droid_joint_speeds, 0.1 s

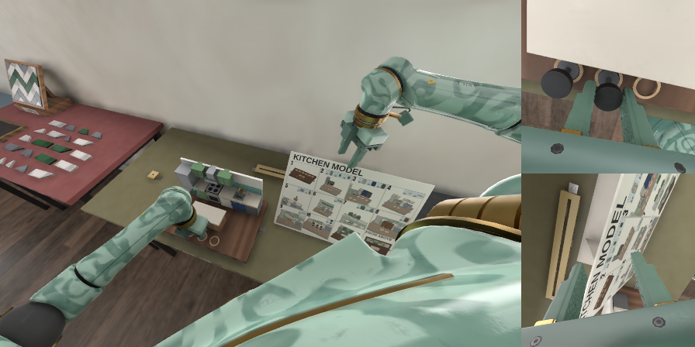R joints 120 92 -118 124 -127 110 -78, 311 -424 305, 0 0 -100, -96 26 0, 48. L joints 43 18 -69 91 79 -109 53, 396 60 74, 3 -3 -100, -71 -71 0, 27. Torso joints 476. Base. Head -26 50. Camera 97 -34 669, 57 -28 -77, -44 -90 0

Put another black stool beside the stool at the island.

[0.00, -0.01, 0.00, 0.01, 0.00, 0.01, 0.02, 0.56, -0.01, 0.01, 0.01, 0.01, 0.00, 0.00, -0.01, 0.80, 0.000, 0.000, 0.000, 0.00, 0.00, 0.00]
